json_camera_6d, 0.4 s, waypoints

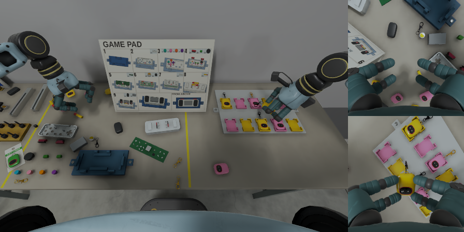R 338 -21 543, -25 44 86, 59 -63 49, 23, tips 18 -19 108, 19 20 107, -19 17 107, -19 -17 107. L -334 -39 554, 24 67 70, -77 57 -29, 38, tips 19 27 111, 19 -27 111, -19 -27 112, -19 27 111. Base. Head 0 56. Camera 1317, 0 -56 -83
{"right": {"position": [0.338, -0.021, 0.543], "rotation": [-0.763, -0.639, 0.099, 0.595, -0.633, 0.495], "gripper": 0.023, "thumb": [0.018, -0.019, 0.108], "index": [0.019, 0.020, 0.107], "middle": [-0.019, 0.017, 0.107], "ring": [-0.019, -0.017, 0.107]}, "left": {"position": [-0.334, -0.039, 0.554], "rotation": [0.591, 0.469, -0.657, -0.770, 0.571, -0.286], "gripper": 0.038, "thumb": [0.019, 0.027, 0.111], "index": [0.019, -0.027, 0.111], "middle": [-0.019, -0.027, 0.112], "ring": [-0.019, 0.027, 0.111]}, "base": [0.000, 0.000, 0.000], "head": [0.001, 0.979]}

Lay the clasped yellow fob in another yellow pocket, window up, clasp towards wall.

{"right": {"position": [0.461, -0.029, 0.552], "rotation": [-0.160, -0.837, 0.523, 0.986, -0.113, 0.120], "gripper": 0.008, "thumb": [0.019, -0.009, 0.101], "index": [0.019, 0.003, 0.092], "middle": [-0.019, 0.003, 0.096], "ring": [-0.019, -0.004, 0.097]}, "left": {"position": [-0.453, -0.072, 0.606], "rotation": [-0.096, 0.810, -0.579, -0.994, -0.046, 0.101], "gripper": 0.038, "thumb": [0.019, 0.027, 0.112], "index": [0.019, -0.028, 0.112], "middle": [-0.019, -0.027, 0.112], "ring": [-0.019, 0.027, 0.112]}, "base": [0.000, 0.000, 0.001], "head": [-0.016, 0.970]}
